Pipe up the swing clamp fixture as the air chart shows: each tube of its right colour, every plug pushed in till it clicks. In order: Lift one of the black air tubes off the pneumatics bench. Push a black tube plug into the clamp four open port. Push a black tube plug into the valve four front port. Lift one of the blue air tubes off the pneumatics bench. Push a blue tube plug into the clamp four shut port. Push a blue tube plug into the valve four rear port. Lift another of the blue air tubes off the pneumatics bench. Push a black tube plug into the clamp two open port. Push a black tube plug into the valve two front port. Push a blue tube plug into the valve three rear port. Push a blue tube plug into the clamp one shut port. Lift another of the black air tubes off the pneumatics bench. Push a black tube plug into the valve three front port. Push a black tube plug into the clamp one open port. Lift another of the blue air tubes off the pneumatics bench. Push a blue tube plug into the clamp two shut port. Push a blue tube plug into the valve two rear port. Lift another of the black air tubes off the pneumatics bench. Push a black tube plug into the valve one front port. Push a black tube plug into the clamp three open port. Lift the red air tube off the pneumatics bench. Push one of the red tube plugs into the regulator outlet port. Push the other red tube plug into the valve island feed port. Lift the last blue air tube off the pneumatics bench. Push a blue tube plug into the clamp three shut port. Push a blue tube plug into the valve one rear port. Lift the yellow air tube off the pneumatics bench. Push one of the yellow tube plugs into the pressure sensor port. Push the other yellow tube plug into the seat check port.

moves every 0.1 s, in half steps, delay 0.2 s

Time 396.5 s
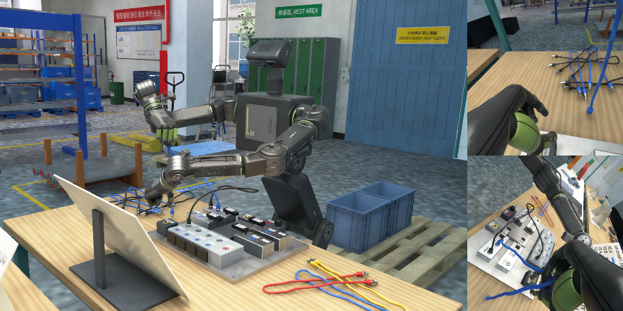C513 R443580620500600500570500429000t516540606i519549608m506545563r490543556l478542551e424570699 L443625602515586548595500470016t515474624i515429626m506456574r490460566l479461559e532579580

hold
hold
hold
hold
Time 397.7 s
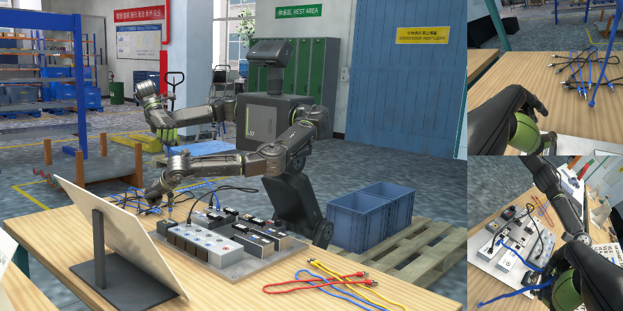C513 R443580620500600500570500429000t516540606i519549608m506545563r490543556l478542551e424570699 L443625602515586548595500470016t515474624i515429626m506456574r490460566l479461559e532579580

hold
hold
hold
hold
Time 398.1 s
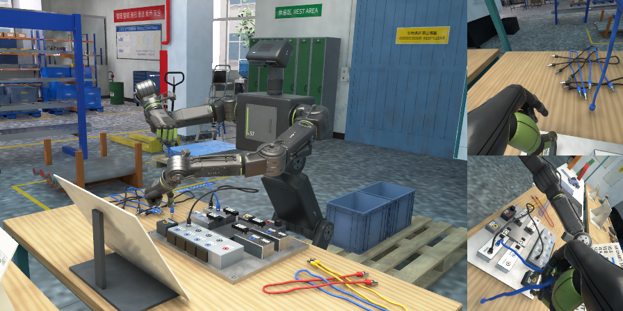C513 R443580620500600500570500429000t516540606i519549608m506545563r490543556l478542551e424570699 L443625602515586548595500470016t515474624i515429626m506456574r490460566l479461559e532579580

hold
hold
hold
hold
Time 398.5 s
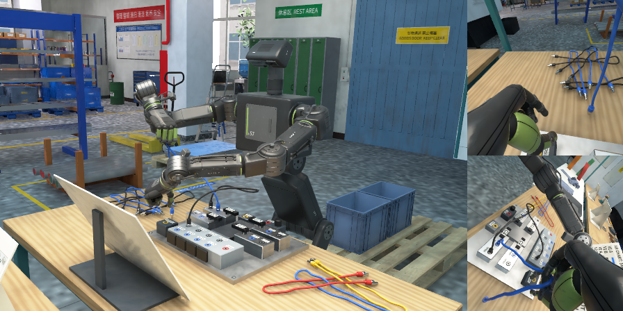C513 R443580620500600500570500429000t516540606i519549608m506545563r490543556l478542551e424570699 L443625602515586548595500470016t515474624i515429626m506456574r490460566l479461559e532579580

hold
hold
hold
hold
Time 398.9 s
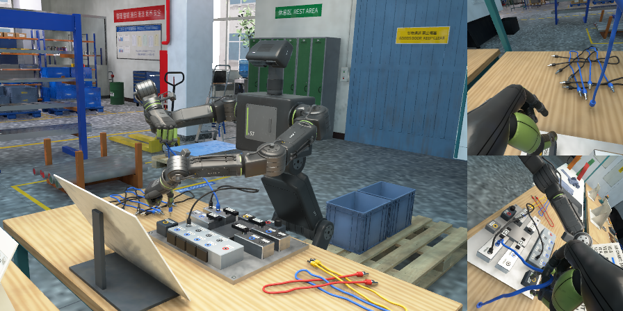C513 R443580620500600500570500429000t516540606i519549608m506545563r490543556l478542551e424570699 L443625602515586548595500470016t515474624i515429626m506456574r490460566l479461559e532579580

hold
hold
hold
hold
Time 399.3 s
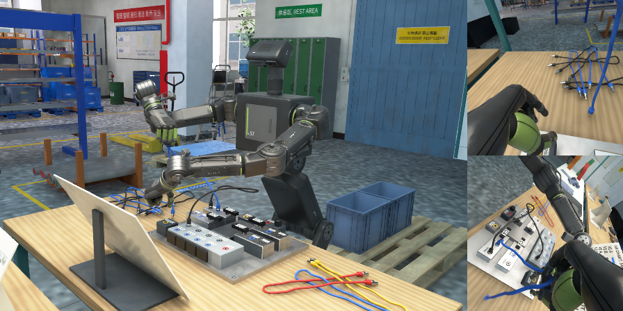C513 R443580620500600500570500429000t516540606i519549608m506545563r490543556l478542551e424570699 L443625602515586548595500470016t515474624i515429626m506456574r490460566l479461559e532579580

hold
hold
hold
R505494498
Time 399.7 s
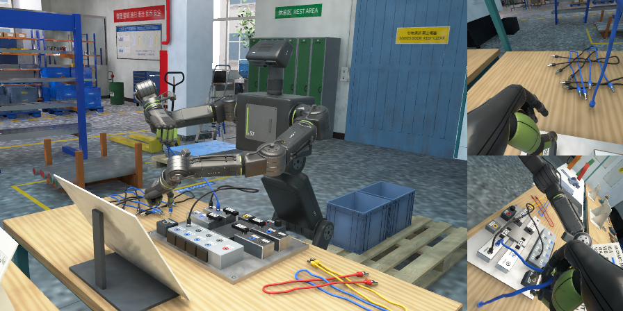C513 R443580620500600500570500429000t516540606i519549608m506545563r490543556l478542551e424570699 L443625602515586548595500470016t515474624i515429626m506456574r490460566l479461559e532579580

R508492497
R510492497
R507492498
R504492500
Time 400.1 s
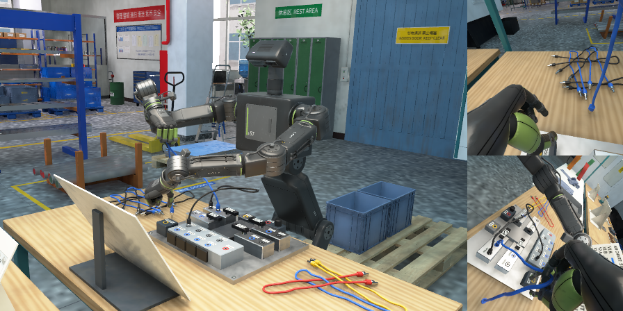C513 R443580620500600500570500429000t516540606i519549608m506545563r490543556l478542551e424569699 L443625602515586548595500470016t515474624i515429626m506456574r490460566l479461559e532579580

R504494500
hold
R501500503
R500504506
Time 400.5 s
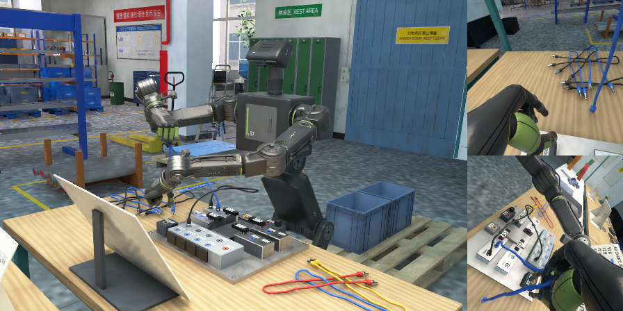C513 R444579619500600500570500429000t516540606i519549608m506545563r490543556l478542551e424569698 L443625602515586548595500470016t515474624i515429626m506456574r490460566l479461559e532579580

R501506509
hold
hold
R504498501
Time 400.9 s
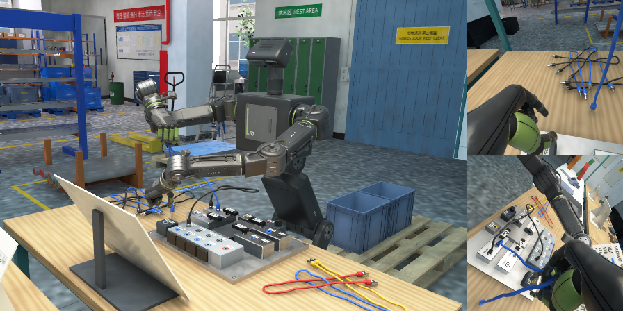C513 R443580621500600500570500429000t516540606i519549608m506545563r490543556l478542551e424570699 L443625602515586548595500470016t515474624i515429626m506456574r490460566l479461559e532579580

hold
hold
hold
hold
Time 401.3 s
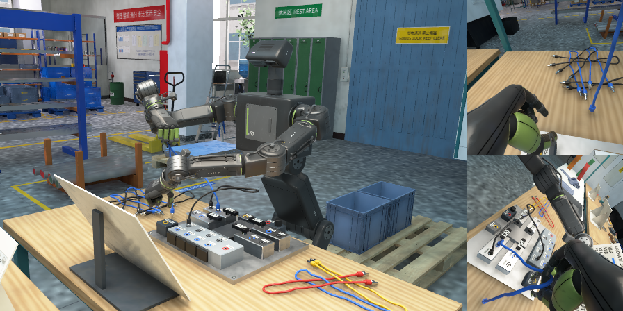C513 R444580621500600500570500429000t516540606i519549608m506545563r490543556l478542551e424570700 L443625602515586548595500470016t515474624i515429626m506456574r490460566l479461559e532579580

hold
hold
hold
hold
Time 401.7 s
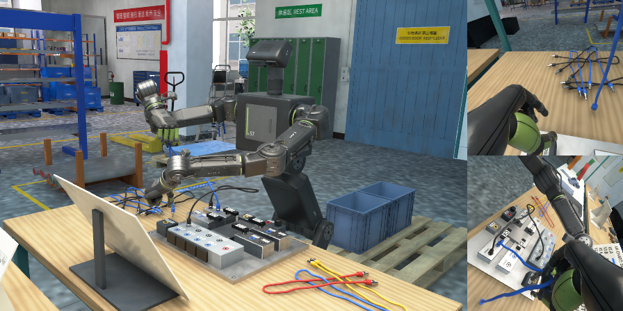C513 R444580621500600500570500429000t516540606i519549608m506545563r490543556l478542551e424570700 L443625602515586548595500470016t515474624i515429626m506456574r490460566l479461559e532579580

hold
hold
hold
R502502501
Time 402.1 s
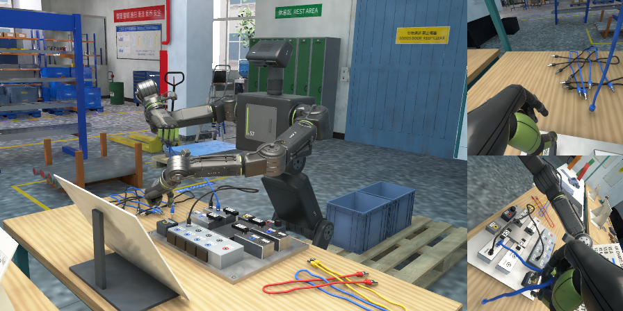C513 R444580621500600500570500429000t516540606i519549608m506545563r490543556l478542551e424570700 L443625602515586548595500470016t515474624i515429626m506456574r490460566l479461559e532579580

R504508501
R504510506
R505506510
R506502517
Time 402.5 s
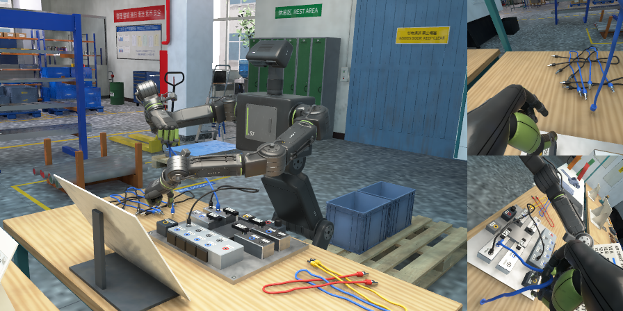C513 R444582621500600500570500429000t516540606i520549608m506545563r490543556l478542551e424571700 L443625602515586548595500470016t515474624i515429626m506456574r490460566l479461559e532579580

R510498525
R511498528
R509498527
R509498521
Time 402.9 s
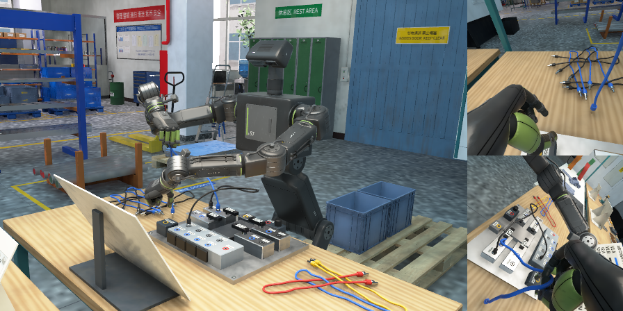C513 R445582625500600500570500429000t516540606i520549608m506545563r490543556l478542551e423572705 L443625602515586548595500470016t515474624i515429626m506456574r490460566l479461559e532579580

R508498514
R506498507
hold
hold
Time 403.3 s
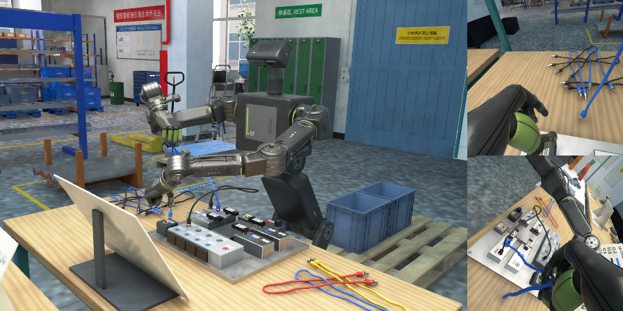C513 R446582629500600500570500429000t516540606i519549608m506545563r490543556l478542551e423573707 L443625602515586548595500470016t515474624i515429626m506456574r490460566l479461559e532579580

hold
hold
hold
hold
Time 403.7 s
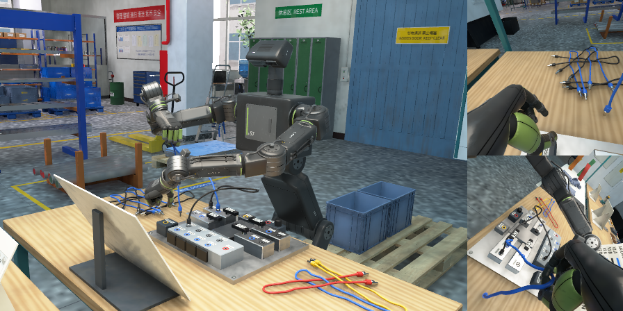C513 R446582629500600500570500429000t516540606i520549608m506545563r490543556l478542551e423573707 L443625602515586548595500470016t515474624i515429626m506456574r490460566l479461559e532579580

hold
hold
hold
L506508524498508499500
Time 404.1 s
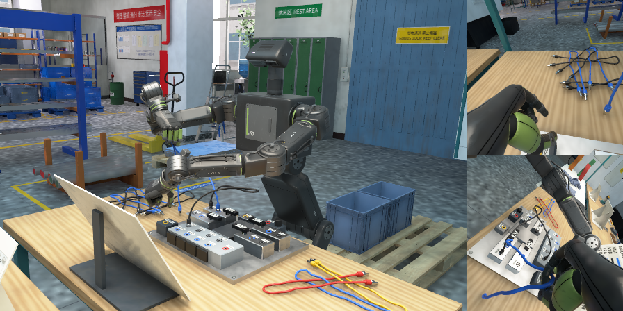C513 R446582629500600500570500429000t516540606i520549608m506545563r490543556l478542551e423573707 L443625602515586548595500470016t515474624i515429626m506456574r490460566l479461559e532579580

L507518548499516497500
L506528569500522496500
L505534581498524495500
L508538591496526494500
